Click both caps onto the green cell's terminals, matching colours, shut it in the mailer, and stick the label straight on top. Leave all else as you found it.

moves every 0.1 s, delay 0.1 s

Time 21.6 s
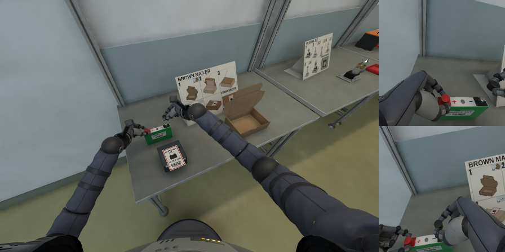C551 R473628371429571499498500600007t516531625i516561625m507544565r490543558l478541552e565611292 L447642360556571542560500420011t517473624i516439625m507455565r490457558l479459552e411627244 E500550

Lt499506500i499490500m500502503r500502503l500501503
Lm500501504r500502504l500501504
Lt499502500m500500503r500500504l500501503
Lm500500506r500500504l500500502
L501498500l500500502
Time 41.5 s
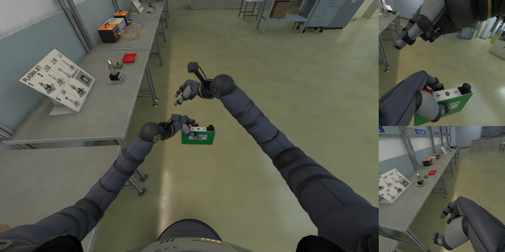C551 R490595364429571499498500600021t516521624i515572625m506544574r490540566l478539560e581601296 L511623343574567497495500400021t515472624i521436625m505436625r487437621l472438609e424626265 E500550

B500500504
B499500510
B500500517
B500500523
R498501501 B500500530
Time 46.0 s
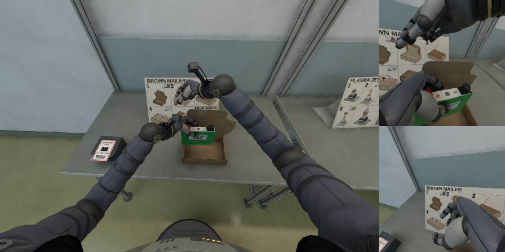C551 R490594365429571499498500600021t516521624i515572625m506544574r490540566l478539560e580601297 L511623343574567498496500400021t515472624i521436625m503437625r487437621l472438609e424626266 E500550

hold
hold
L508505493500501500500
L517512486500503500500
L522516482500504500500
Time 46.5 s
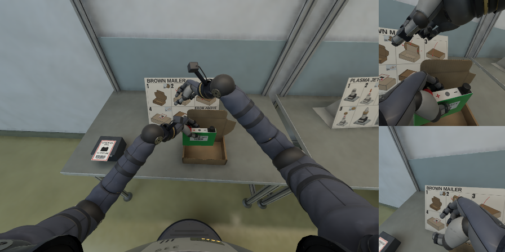C551 R490594365429571499498500600021t516521624i515572625m506544574r490540566l478539560e581601297 L513625341574567496495500400021t515472624i521436625m503437625r487437621l472438609e425626265 E500550

L520513485500503500500
L512507490
L503500496
hold
hold
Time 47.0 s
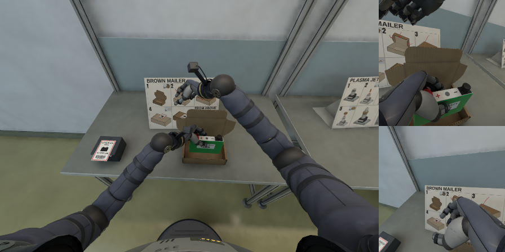C551 R490594365429571499498500600021t516521624i515572625m506544574r490540566l478539560e580601297 L520631336574567494492500400021t515472624i521436625m503437625r487437621l472438609e429629261 E500550

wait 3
L499497499
hold
L499497499
Lm501510497
hold
L500504499
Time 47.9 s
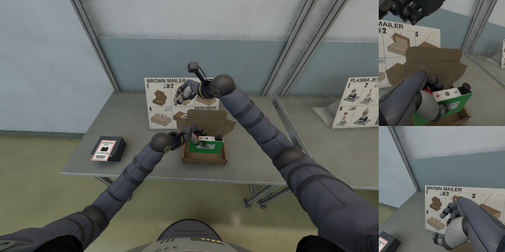C551 R490594365429571499498500600021t516521624i515572625m506544574r490540566l478539560e580601297 L520630336574567494492500400021t515472624i521436625m503436625r487437621l472438609e429629261 E500550

L500515498
L500524497
L500528497
L500527496
L500522496
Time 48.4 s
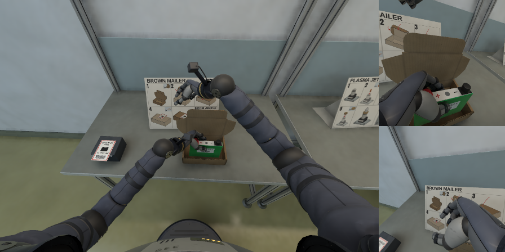C551 R490594365429571499498500600021t516521624i515572625m506544574r490540566l478539560e581601297 L520641335574567494491500400021t515472624i521436625m504437625r487437621l472438609e428630257 E500550

L500516497
L499511497
L499507498
hold
L499500498500500500500
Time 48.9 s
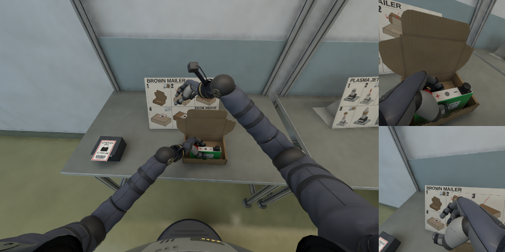C551 R490594365429571499498500600021t516521624i515572625m506544574r490540566l478539560e581601297 L520650334574567494492500400021t515472624i521436625m504437625r487437621l472438609e428631254 E500550

L500500499
hold
L499498500
hold
hold
hold
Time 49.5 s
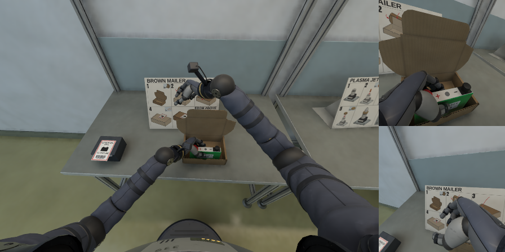C551 R490594365429571499498500600021t516521624i515572625m506544574r490540566l478539560e580601297 L520650334574567494492500400021t515472624i521436625m504437625r487437621l472438609e428631254 E500550

L500500499t501476492i499514496m501506498r500503499
Lt500496499i500502499m500501499r500501500l500501500
Lt500501500i500499500m500499500r500499500l500499500
Lt500502500i500497500m500497500r500497500l500497500
Lt500502499i500496500m500496500r500496500l500497500
Lt500505499i500494500m500494500r500493500l500491500
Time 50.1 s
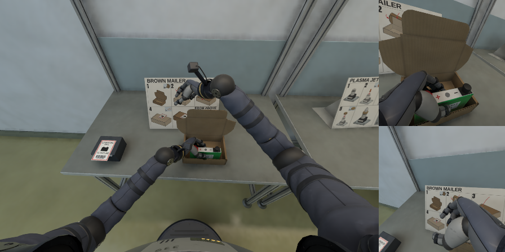C551 R490594365429571499498500600021t516521624i515572625m506544574r490540566l478539560e581601297 L520650334574567494492501400026t515476625i521435625m504435625r487436622l472437609e428631254 E500550

Lt500512499i500487500m500488500r500488500l499483500
Lt500509500i500490500r500489500l500487500
Lt500504501l501491499
hold
R502500498499501500500 L498497500
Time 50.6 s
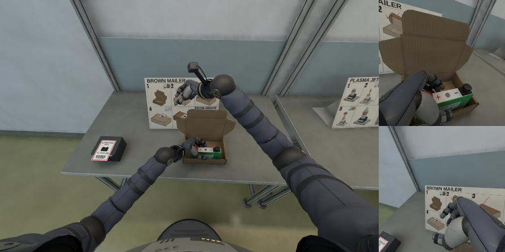C551 R490594365429571499498500600021t516521624i515572625m506544574r490540566l478539560e581601297 L520650334574567494492500400049t515486624i521422625m504422625r487422622l472420609e428631254 E500550

R507500495497503501500 L493490501
R513500491494506503500 L487482501
R519500486490510504500 L482474501l500501500
R524501481488513505500 L479469501499499500500
R526500480487514505500 L477466500497497499500
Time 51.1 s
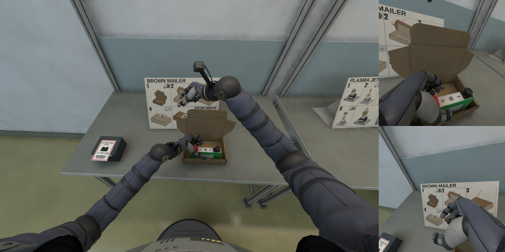C551 R495594361427568499508509599021t516521624i515572625m506544574r490540566l478539560e584603294 L515642334574567494492500400049t515485625i521422625m504422625r487422622l473419609e424630255 E500550

R528501479486514505500 L480469499493494498500
R528501479485514505500 L487479497487489497500
R528503479485514505500 L493487496482484496500
R528505479486514506500 L496491495481483495500
R529509479486514506500 L496492495481483495500
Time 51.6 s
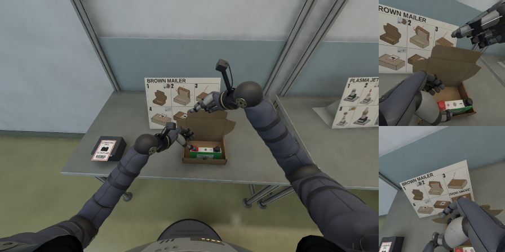C551 R510595350420560504531536588021t516521624i515572625m506544574r490540566l478539560e591608287 L506629334578563495508482402049t515485625i521422625m504422625r487422622l473419609e424629255 E500550

R528514478485514505500 L496493494481483495500e518504502
R527518478485514505500e517508475 L496493494481483495500e508500508
R527522479486514506500 L496493495481483496500e505497512
R528524479486514506500 L496492495482483496500e503496514
R528525478485514505500 L497492494482483495500e498495517
